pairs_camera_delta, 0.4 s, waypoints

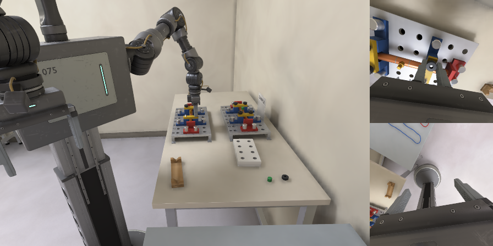R -269 61 420, 5 90 43, -71 34 -61, 110. L 64 -56 1260, 6 90 43, 4 43 -90, 24. Camera 611, -6 -90 -43

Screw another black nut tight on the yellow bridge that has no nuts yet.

R: position x=+0 y=+0 z=-1 | L: position x=-1 y=+0 z=+0 rotation rx=+3.4 ry=+52.0 rz=+25.1 grip=-24
